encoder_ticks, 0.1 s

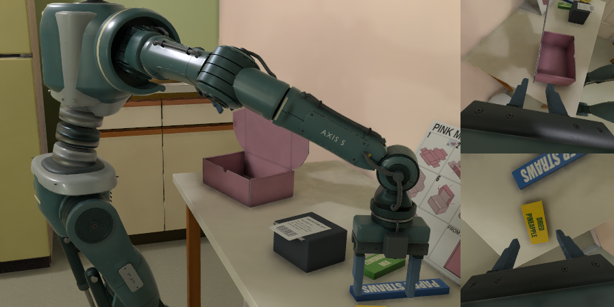R joints 62 89 -97 49 116 -64 -103, 248 -746 871, 1 2 -100, 83 -56 0, 74. L joints 55 54 -57 95 106 -65 -62, 499 173 988, 11 -70 -70, -99 -5 -10, 36. Torso joints 441. Base. Camera -373 -1259 1320, 51 82 -28, 85 -53 1
2748,3062,947,2601,3366,1316,879,74,2678,2664,1400,3124,3255,1306,1342,36,441,0,0,2048

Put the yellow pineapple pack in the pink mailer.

2687,3006,918,2546,3447,1365,858,74,2678,2664,1400,3124,3255,1306,1341,36,441,0,0,2048
